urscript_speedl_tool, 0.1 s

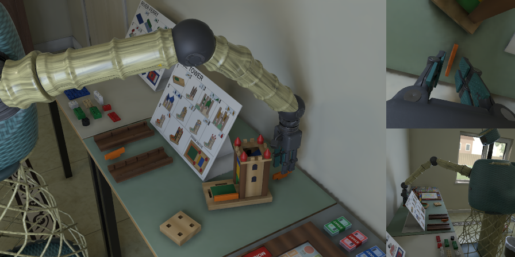R 291 1079 1287, -1 100 -1, -49 0 87, 31. Base. Camera 1140, -1 58 81, 100 2 0

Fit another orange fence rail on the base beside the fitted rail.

speedl(in_tool([0.002, 0.003, 0.006, 0.00, 0.00, 0.00]), a=5)
rq_move(183)
set_base([0.000, 0.000, 0.00])
